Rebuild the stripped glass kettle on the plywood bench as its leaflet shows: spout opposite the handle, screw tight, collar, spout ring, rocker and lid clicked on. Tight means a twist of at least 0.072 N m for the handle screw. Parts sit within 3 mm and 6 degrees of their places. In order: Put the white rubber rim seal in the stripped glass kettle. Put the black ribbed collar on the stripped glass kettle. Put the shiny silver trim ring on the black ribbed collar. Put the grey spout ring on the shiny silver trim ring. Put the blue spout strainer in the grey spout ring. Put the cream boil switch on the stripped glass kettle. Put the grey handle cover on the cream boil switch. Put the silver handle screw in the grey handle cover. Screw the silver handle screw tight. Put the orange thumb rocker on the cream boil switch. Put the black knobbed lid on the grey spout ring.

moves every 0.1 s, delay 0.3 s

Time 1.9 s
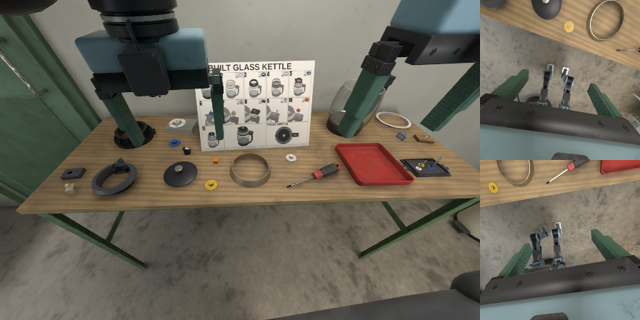C545 R548531293499600500599501512110e617488258 L477540299500600501599500513110e408501270

hold
R500498500 L500498500
R500493500e499491496 L500493500e500504505
R500487499e498482493 L500486499e501504508
R500481499501500500500e498477493 L500481499501500500500e502498507
R500476499e498475493 L500477499e503492505
R500472499e496473492 L501472500e504488503
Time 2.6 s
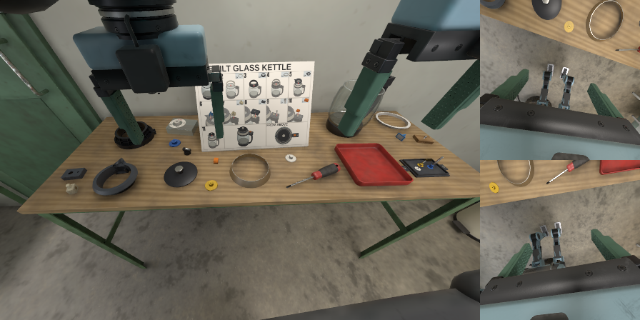C545 R548531294499600500599501512110e616488258 L477539300500600501599500512110e408503271

R500474500e497475493 L500474500e504487502
R500479500e498477495 L500479500e502486500
R500481500500500500500e499477495 L500480500e502485499
R500479499e498476494 L500478500501500500500e502484499
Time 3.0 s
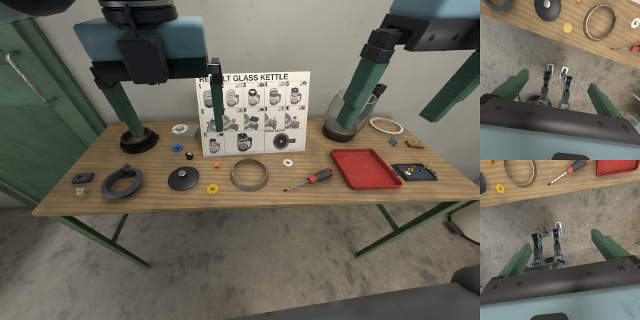C545 R548529296499600501599501512110e615486257 L477537302500600502599500512110e409509276

R500479499e498476494 L500479499e502484498
R500479499501500500500e498476494 L500479499e503483498
R500480499e498476494 L500480499e503483497
R500479499e498475494 L500479500e503483496
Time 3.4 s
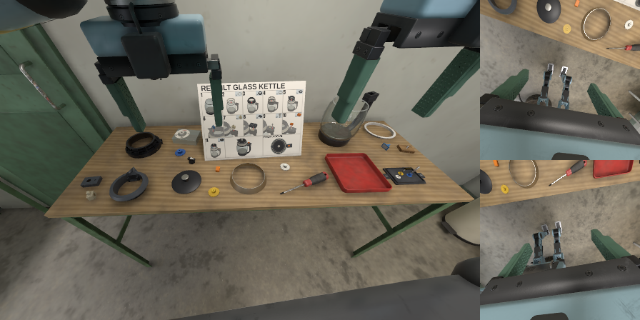C545 R547529300499600501599501512110e613484258 L476538306500600503599499512110e409512280

R500479500e497474494 L500480500e503482495
R500478500e496473492 L501478499e504481494
R500481499e496474492 L500481499e504483494
R500481499e496475492 L500481500e504484493
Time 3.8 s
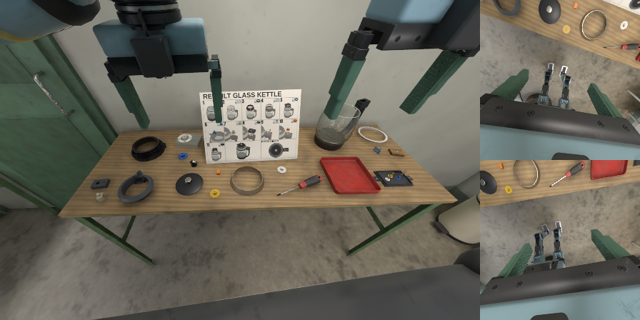C545 R547531304499600502599501512110e612486261 L476539310500600503599499512110e410516283

R501481501e495475493 L500482501e505485492
R500484502e494476493 L500485501e506488491
R500490502499500500500e492477494 L500490502499500500500e507491490
R500497503498500500500e493486498 L500498503e506500495
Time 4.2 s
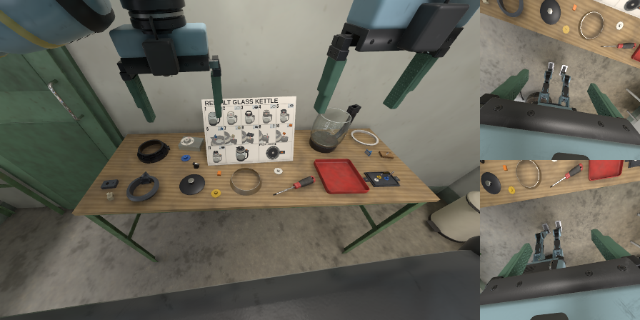C545 R546533311499600502599501512110e609485265 L475541317500600503599500512110e411518288

R500502503 L500503503499500500500e504506500
R500505503499500500500
L500497500
hold
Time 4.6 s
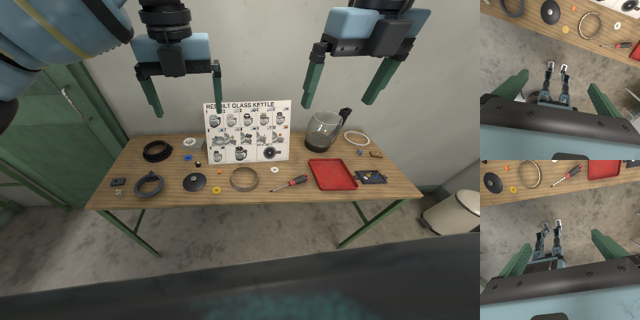C545 R545538322499600500599501512110e605484273 L474547328500600500599500512110e413525294

hold
R500498499
R503498501501501500500
R508497503501502499500
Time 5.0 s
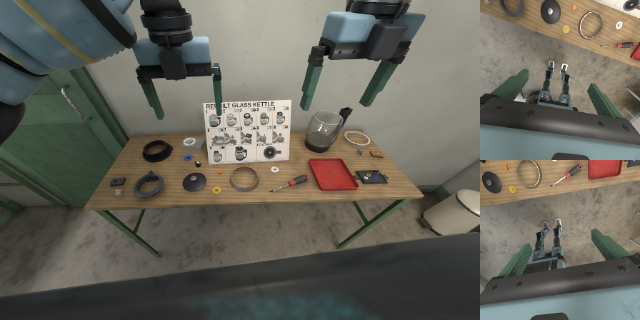C545 R545538322499600500599501512110e605484273 L474546327500600501599500512110e412524294

R514495504502504499500
R520492505503506499500
R527490507504508499500e511499485
R535489508505510499500e513499481
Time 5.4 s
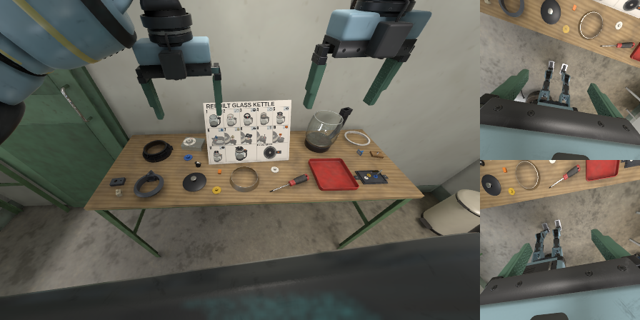C545 R547537322500600501599500510110e605484272 L474546327500600501599500512110e413524294

R541489508506511499500e516501478
R546488507506513499500e518503477
R551488505506514499500e519505475
R556489502506515499500e521507473
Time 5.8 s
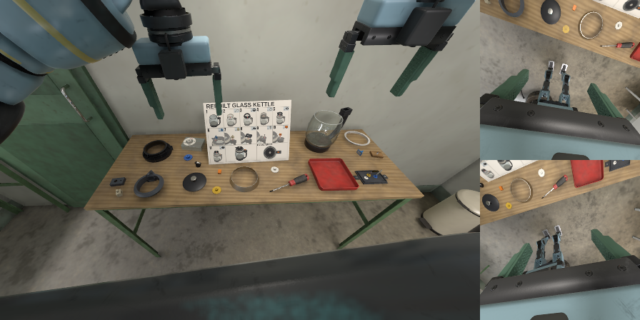C545 R560533326501600507600499497110e610484266 L474546327500600501599500512110e413524294

R560492499505516500500e522511473
R563494496505517501500e523514472
R564500493504517501500e523518473
R564503490504517501500e523520473
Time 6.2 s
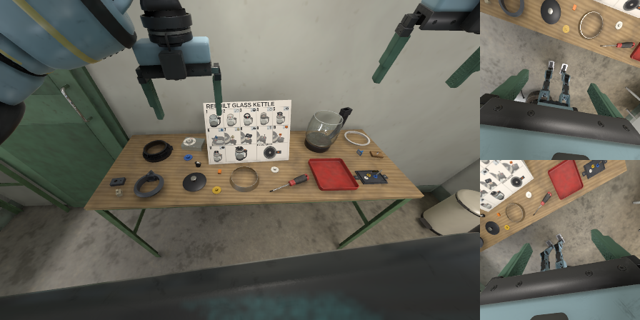C545 R586528328504599516596500473110e621488253 L474546328500600501599500512110e413524294

R562509487503517502500e522523475
R559514486502516503500e521526478
R556521486500515503500
R551526486499514503500
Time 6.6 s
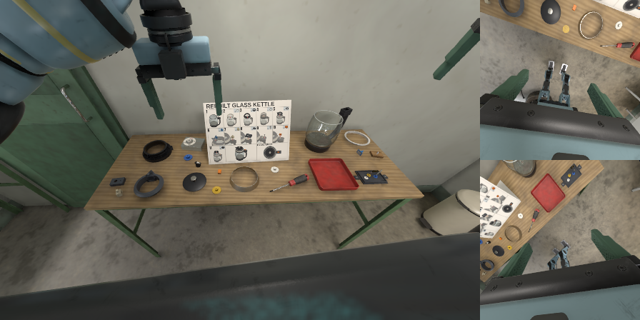C545 R610529324506598520588505453110e629495244 L474546327500600501599500512110e412524294

R544530487498513504500
R538533489497511504500e515532493
R532535491497510503500e514533497
R525537494496508503500e511532500
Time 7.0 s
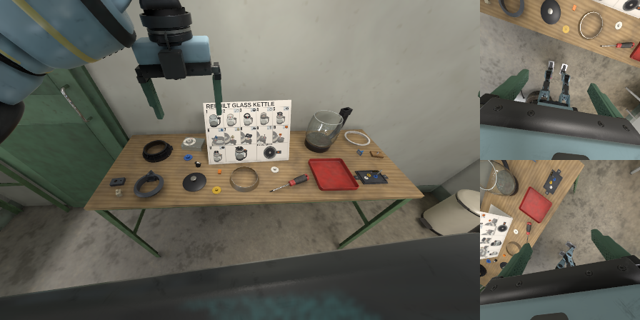C545 R633538318504598519575510435110e638507236 L474546327500600501599500512110e412524294

R519537497495506503500e509530504
R513535500495505502500e507529507
R509530502496504501500e506526509
R505531503495503501500e504524511
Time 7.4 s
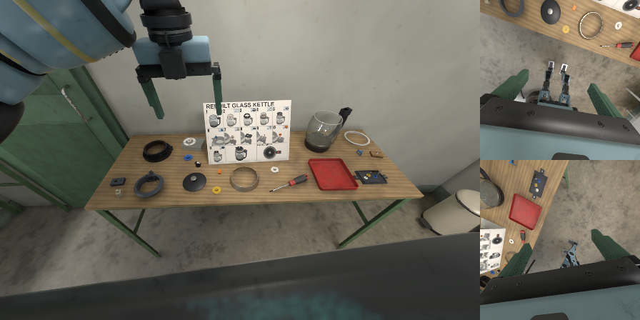C545 R646554315500599514565510425110e644521234 L474546327500600501599500512110e412524294

R503526505496502500500e503521512
R501524506496501500500e502519513
R500518507497500500500e501513511
R498517506497500499500e500511511
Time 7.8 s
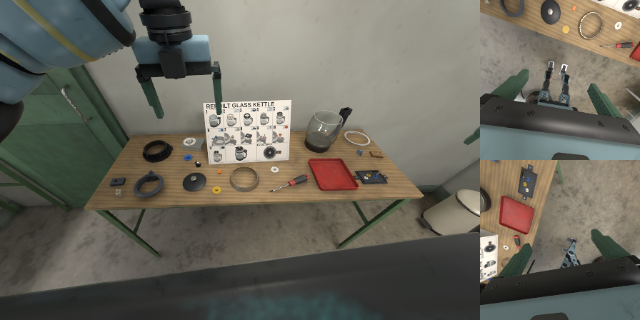C545 R650567316498600507561507421110e646532238 L474546327500600501599500512110e412524294

R498514506497500499500e499509510
R498510506498500499500e500509509
R498507504499500499500
R499501503500500499500
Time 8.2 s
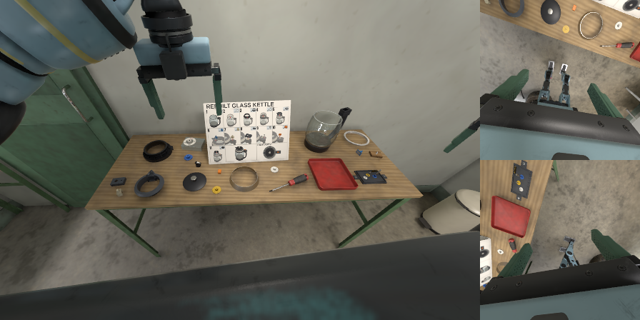C545 R649576319499600502560503420110e647539243 L474546328500600501599500512110e412524294

R499507501
hold
hold
hold
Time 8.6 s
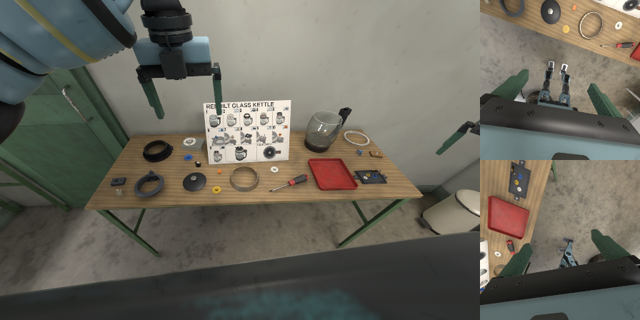C545 R649579321500600500560500420110e646542247 L474546328500600501599500512110e412525294

hold
hold
B503497502
B507492504
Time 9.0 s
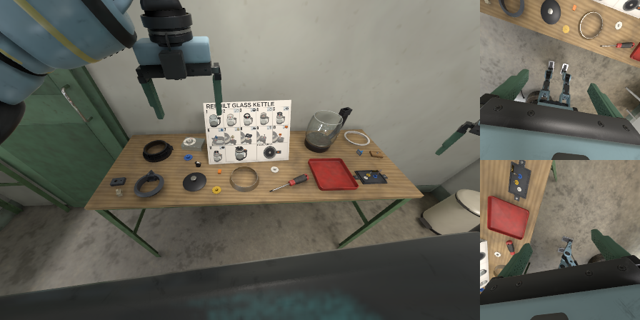C545 R649579321500600500560500420110e646542246 L474546328500600501599500512110e412524294

B510488505
B513484507
B517481509
B520477511
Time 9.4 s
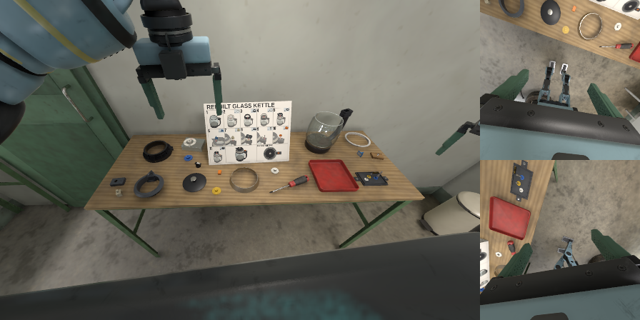C545 R649579321500600500560500420110e647542247 L474546328500600501599500512110e413524294

B522474512
B525471513
B527469515
B529467516
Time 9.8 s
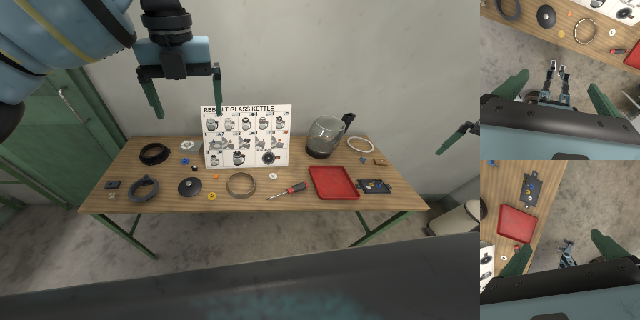C545 R649579321500600500560500420110e647542246 L474546328500600501599500512110e413524294

B531465517
B533463517
B533462518
B533462518
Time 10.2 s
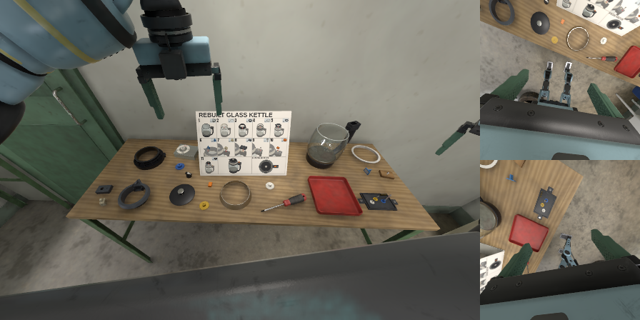C545 R649579321500600500560500420110e647542247 L474546328500600501599500512110e413524294

B533462518
B533462518
B533463517
B532464517
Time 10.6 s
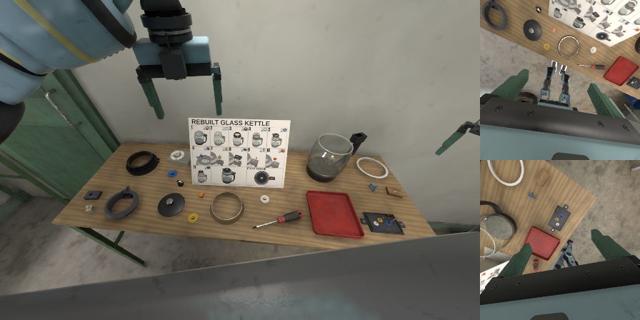C545 R648579321500600500560500420110e644542243 L474546328500600501599500512110e411524293

B530466516
B528468515
B526470514
B524473513
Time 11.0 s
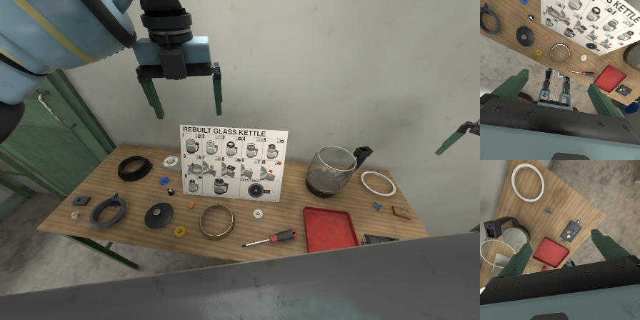C545 R648579321500600500560500420110e645542243 L474546328500600501599500512110e411524293

B521476511
B518480510
B514483508
B511487506
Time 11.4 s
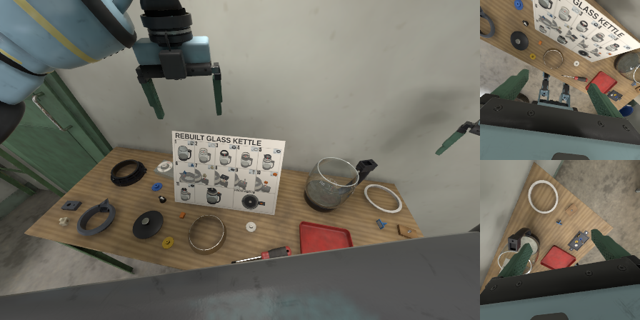C545 R648579321500600500560500420110e646542246 L473546328500600501599500512110e412524294

B508491504
B504495503
hold
hold
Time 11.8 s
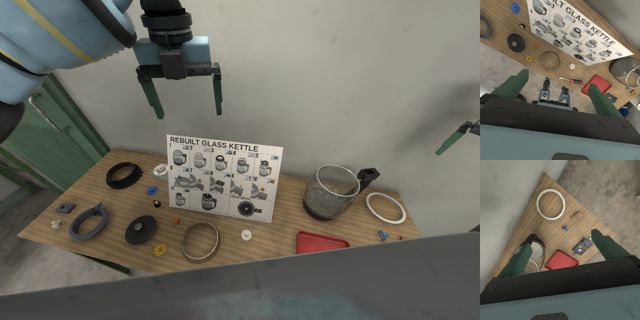C545 R648579321500600500560500420110e646542246 L473546328500600501599500512110e412524294

hold
hold
hold
hold
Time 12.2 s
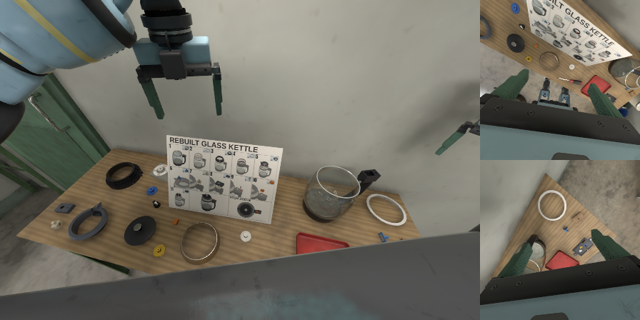C545 R649579321500600500560500420110e646542247 L474546328500600501599500512110e413524294

hold
hold
R499513503500500500468 L489500496500500500460e488496494
R499529507 L476502492500500500460e473491487
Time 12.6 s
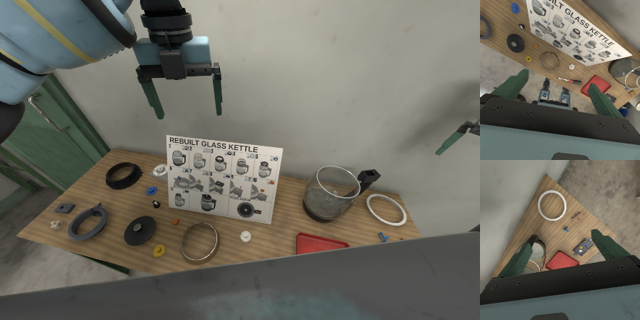C545 R649579321500600500560500420110e646542246 L474546328500600501599500512110e412524294

R498543510 L460506487500500500460e458486476
R497552511500499500500 L450512483e449483466
R497556511 L445513481500499500500e448489462
R498559510 L444517481499498500460e452505465
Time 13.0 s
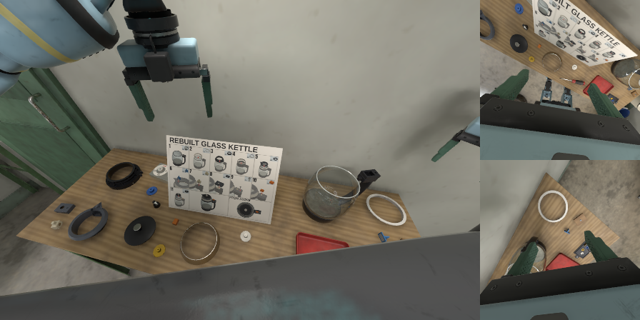C545 R648590324500600500560500420078e646543248 L464548325500600501599500512110e402521289

R499558510 L445516481499499500468
R499558509 L445516482499499500500
R499559507500499500500 L445518482
R499558505 L445518481500499501500
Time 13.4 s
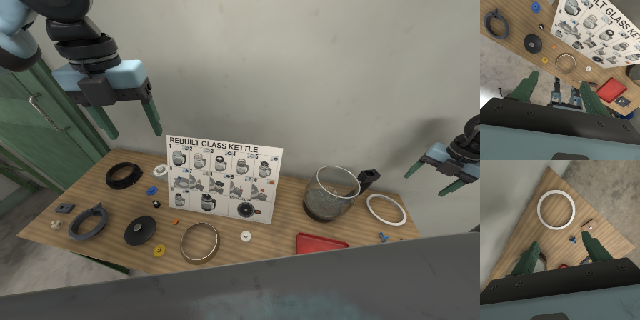C545 R647612328500600500561500421078e646547251 L444553317500600501599499514070e386520277

R499553503 L445518481500498501500
R499546502 L445519481e473517454
R500534501 L445519481e478516454
R500523500 L446519481499499500500e482516455
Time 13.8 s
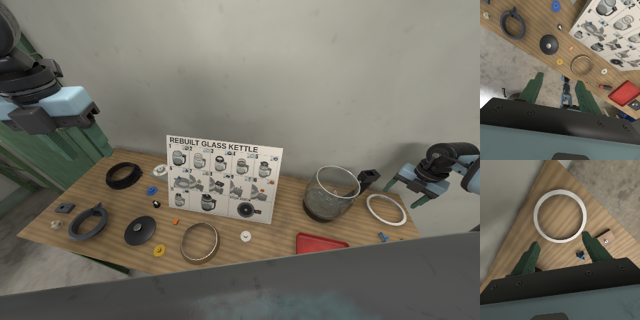C545 R647640331500600499561499421078e642557260 L417562308500600501599500516059e366531255

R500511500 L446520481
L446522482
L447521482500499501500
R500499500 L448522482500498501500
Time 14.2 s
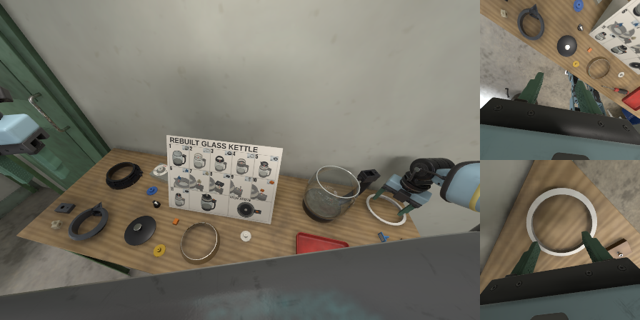C545 R647650331500600500561500421078e641562263 L397570301501600500599499517059e359536240

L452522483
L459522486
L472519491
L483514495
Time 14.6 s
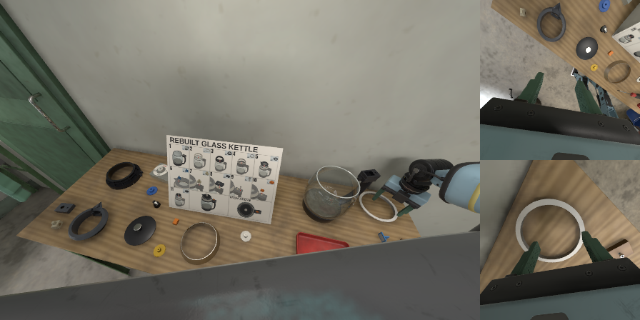C545 R647650331500600500561500421078e641562263 L374579293500600500598500518059e356542223

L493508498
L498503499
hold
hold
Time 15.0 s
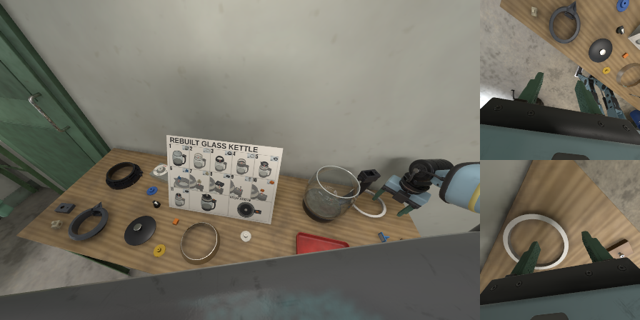C545 R647650331500600500561500421078e641562263 L363587289500600500598500518059e355545214

R492500507500496500500
R483500514500493500500
R478500518501489500500
R478499517501486501500
R483499513500486501500
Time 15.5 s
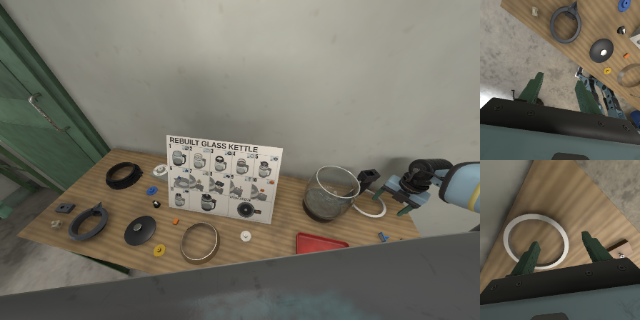C545 R645650333500600500564500423078e639563265 L363587289500600500598500519059e355545214

R489500509500488500500
R495501504500493500500
hold
hold
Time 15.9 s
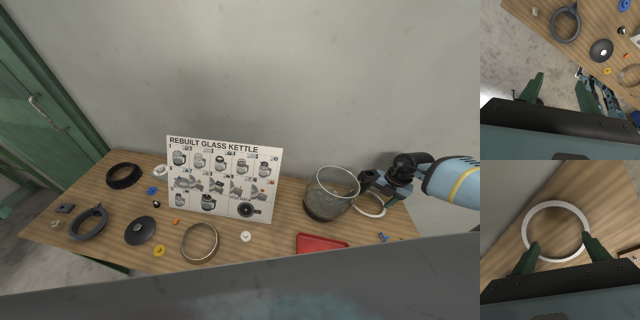C545 R637650340499600500577501437078e637566269 L363587289500600500598500519059e356545214

R500509500
R500518499500500499500
R500520499
R500514500500500500532
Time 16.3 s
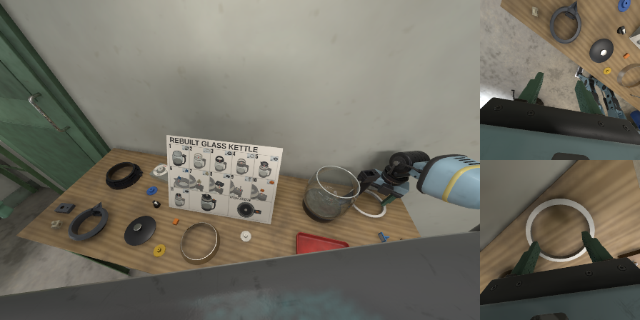C545 R636650340499600500580501440078e637566269 L363587289500600500598500519059e355545214

R500508500
R500504500
hold
hold
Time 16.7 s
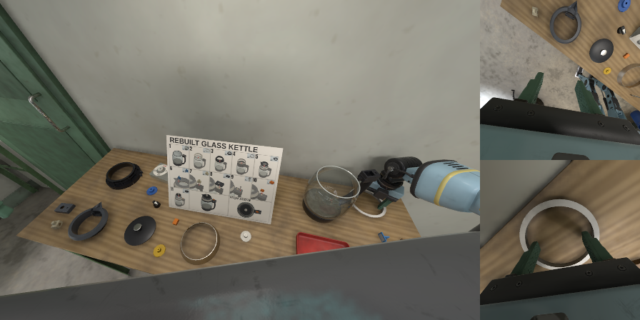C545 R636657340500600500580500440081e635569270 L363587289500600500598500519059e355545214

hold
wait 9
R500485500500499500500
R500468500500498500500
R501451501500496499500
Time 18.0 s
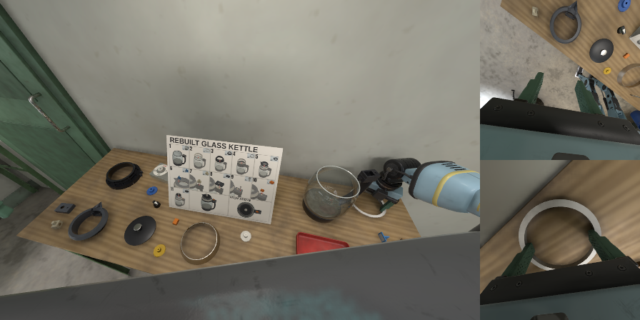C545 R636658340500600500580500440101e635570271 L363587289500600500598500519059e355545214

R500443500500493500500
R500438501500491500500
R500439500499489500500 L500500500
R501439500499488500500
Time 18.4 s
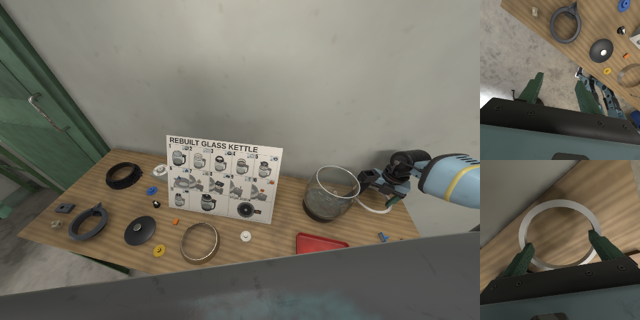C545 R636646340500600500582500443101e638564268 L363587289500600500598500519059e355545214

R501439501500487500500
R498439501500486500500
R493441499499486500500
R481449497499487500500
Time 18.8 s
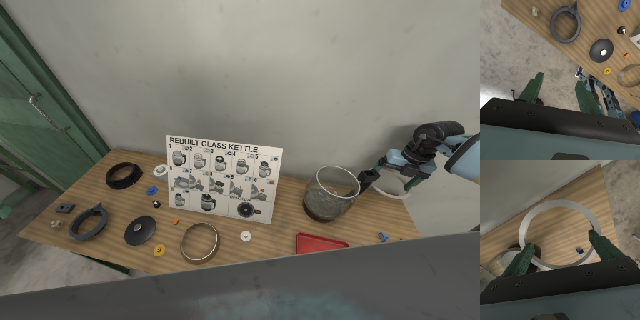C545 R636616340500600500591500459101e642554263 L363587289500600500598500519059e355545214

R466460496499487500500
R452473495500487500500e497495509
R444484494500487500500
R440494492500487500500
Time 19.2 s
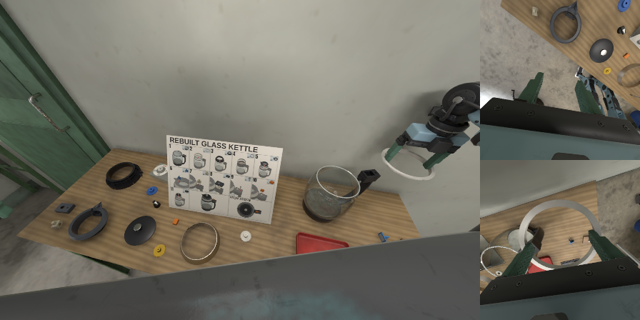C545 R630593339500600500598500478101e641551265 L363587289500600500598500519059e355545214

R439501492500488501500
R440509493499489501500
R444517493499490501500
R457527495500493500500
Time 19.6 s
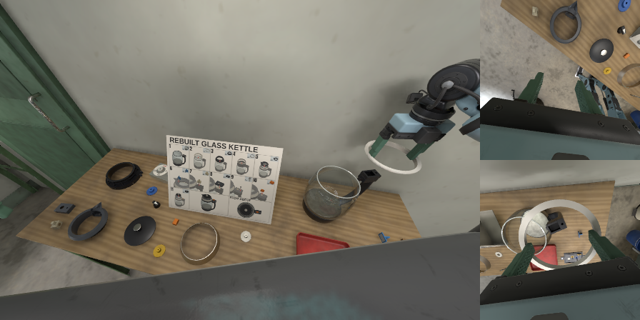C545 R610587336501600501600499495101e640550268 L363587289500600500598500519059e356545213

R472533496500496500500
R486531497500498501500
R495523499
R500512500
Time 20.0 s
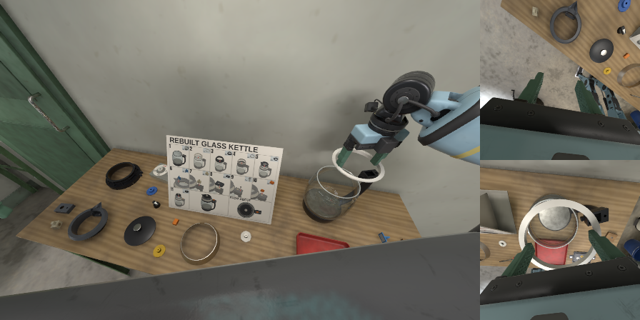C545 R587593334501600500600499509101e635555276 L363587289500600500598500519059e356545213

R500504500
hold
R500500500
hold
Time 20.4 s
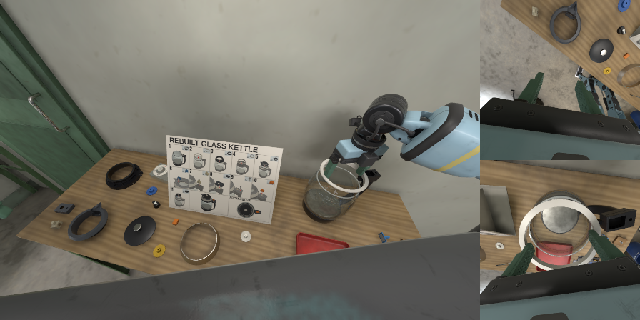C545 R583603333500600500599500511101e634558277 L363586289500600500598500519059e355545213

hold
R501502501
R501505502
R501506503
R501505503
R501505502
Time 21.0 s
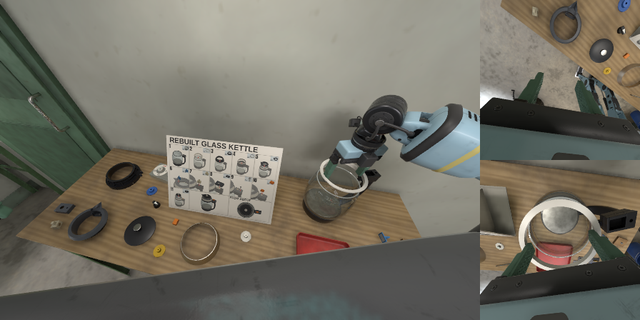C545 R583604333500600500599500511101e634558277 L363587289500600500598500519059e356545213

R500505500
R500505500
R500506500
R500506500
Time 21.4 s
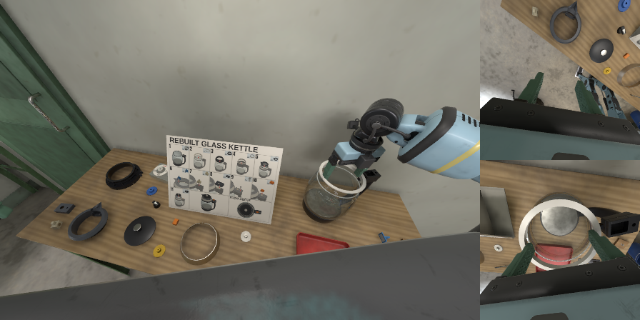C545 R584607334500600500599500511101e634559277 L363587289500600500598500519059e355545213

R500506500
R500506500
R500506499
R500505500
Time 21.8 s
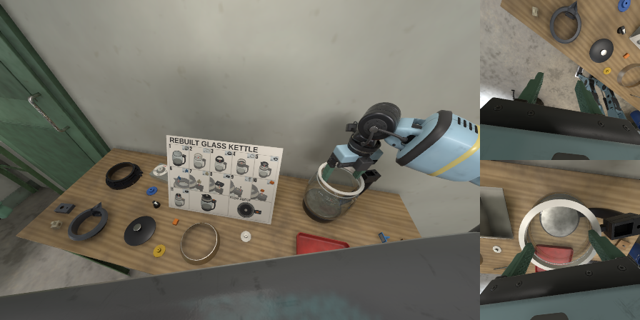C545 R584609334500600500599500511101e634560276 L363587289500600500598500519059e355545213

R500505500
R499506500
R500506500
R500506500
